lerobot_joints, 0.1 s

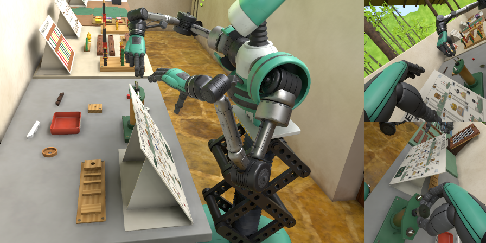R joints 110 58 -86 104 121 -71 -35, 465 -129 1068, 0 1 -100, 15 99 1, 23, tips 15 29 124, 24 66 125, 6 66 124, -10 43 56, -22 42 51. L joints 30 26 25 129 92 -94 -20, 410 206 1118, 31 -52 -80, -41 69 -60, 96, tips 15 12 123, 21 -106 124, 4 -106 125, -13 -107 122, -28 -104 102. Torso joints 230. Base. Camera 584 1169 1536, -20 -86 -46, -98 19 7
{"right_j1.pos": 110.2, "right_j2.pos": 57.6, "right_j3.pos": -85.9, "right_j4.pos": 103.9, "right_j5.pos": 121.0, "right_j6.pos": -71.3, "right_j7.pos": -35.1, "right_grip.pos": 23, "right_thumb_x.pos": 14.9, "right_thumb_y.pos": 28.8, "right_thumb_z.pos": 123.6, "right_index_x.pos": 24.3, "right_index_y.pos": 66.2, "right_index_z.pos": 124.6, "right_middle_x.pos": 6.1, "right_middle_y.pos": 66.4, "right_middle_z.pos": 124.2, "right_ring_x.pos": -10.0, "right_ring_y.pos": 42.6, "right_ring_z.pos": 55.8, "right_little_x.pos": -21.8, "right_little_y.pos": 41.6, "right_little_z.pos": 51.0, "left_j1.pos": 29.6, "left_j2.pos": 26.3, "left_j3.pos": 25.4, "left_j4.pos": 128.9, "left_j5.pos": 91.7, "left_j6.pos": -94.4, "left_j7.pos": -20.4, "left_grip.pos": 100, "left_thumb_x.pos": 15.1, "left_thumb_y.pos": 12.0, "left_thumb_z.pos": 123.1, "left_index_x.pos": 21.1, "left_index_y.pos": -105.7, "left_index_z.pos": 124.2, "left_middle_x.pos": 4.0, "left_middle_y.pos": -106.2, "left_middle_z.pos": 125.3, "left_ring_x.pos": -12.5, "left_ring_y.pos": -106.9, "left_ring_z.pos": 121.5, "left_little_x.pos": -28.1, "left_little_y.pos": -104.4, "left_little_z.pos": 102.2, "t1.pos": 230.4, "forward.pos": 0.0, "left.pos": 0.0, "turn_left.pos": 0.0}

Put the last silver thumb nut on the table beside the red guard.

{"right_j1.pos": 108.4, "right_j2.pos": 65.7, "right_j3.pos": -86.5, "right_j4.pos": 106.1, "right_j5.pos": 121.7, "right_j6.pos": -72.5, "right_j7.pos": -40.5, "right_grip.pos": 8, "right_thumb_x.pos": 17.9, "right_thumb_y.pos": 59.8, "right_thumb_z.pos": 111.1, "right_index_x.pos": 21.2, "right_index_y.pos": 49.2, "right_index_z.pos": 119.1, "right_middle_x.pos": 5.2, "right_middle_y.pos": 50.4, "right_middle_z.pos": 117.7, "right_ring_x.pos": -10.3, "right_ring_y.pos": 42.2, "right_ring_z.pos": 56.1, "right_little_x.pos": -21.4, "right_little_y.pos": 41.6, "right_little_z.pos": 51.0, "left_j1.pos": 29.7, "left_j2.pos": 26.4, "left_j3.pos": 25.4, "left_j4.pos": 128.8, "left_j5.pos": 91.7, "left_j6.pos": -94.4, "left_j7.pos": -20.4, "left_grip.pos": 100, "left_thumb_x.pos": 15.1, "left_thumb_y.pos": 12.0, "left_thumb_z.pos": 123.1, "left_index_x.pos": 21.1, "left_index_y.pos": -105.7, "left_index_z.pos": 124.2, "left_middle_x.pos": 4.0, "left_middle_y.pos": -106.2, "left_middle_z.pos": 125.3, "left_ring_x.pos": -12.6, "left_ring_y.pos": -106.9, "left_ring_z.pos": 121.5, "left_little_x.pos": -28.2, "left_little_y.pos": -104.4, "left_little_z.pos": 102.2, "t1.pos": 229.9, "forward.pos": 0.0, "left.pos": 0.0, "turn_left.pos": 0.0}
